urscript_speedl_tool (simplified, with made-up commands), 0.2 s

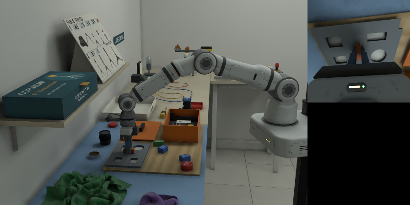R -126 705 1572, 0 100 0, 16 0 99, 13. Base. Camera 743, -1 29 96, 100 2 0

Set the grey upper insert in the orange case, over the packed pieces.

speedl(in_tool([-0.006, 0.000, -0.007, 0.00, 0.00, 0.00]), a=5)
rq_move(255)
set_base([0.000, 0.000, 0.00])
